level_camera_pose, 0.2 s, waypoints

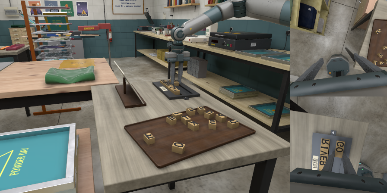R 172 333 1118, 0 100 0, 96 0 27, 31. L 364 143 316, 0 100 0, -64 0 77, 128. Base. Camera 361, 0 35 94, 100 1 0
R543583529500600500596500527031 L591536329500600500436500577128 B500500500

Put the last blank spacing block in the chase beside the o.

R543583530500600500596500527041
